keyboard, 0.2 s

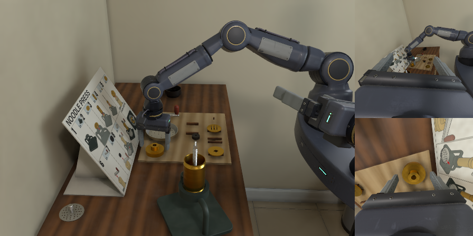R -84 687 1013, 0 100 0, -97 0 24, 86. L 233 273 553, -39 7 92, 88 31 35, 110. Base. Camera 731, 0 50 87, 100 0 0

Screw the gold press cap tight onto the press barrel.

R> d1 f13
